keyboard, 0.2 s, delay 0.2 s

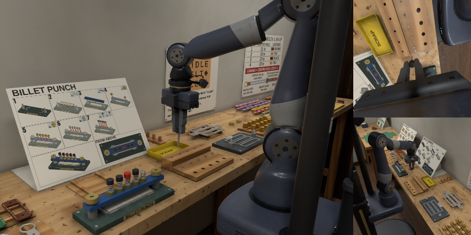R 15 266 874, 0 100 1, 74 1 -67, 15. Base. Camera 413, 1 26 97, 100 -3 0

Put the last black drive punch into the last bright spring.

> a22 r4 s40 x15
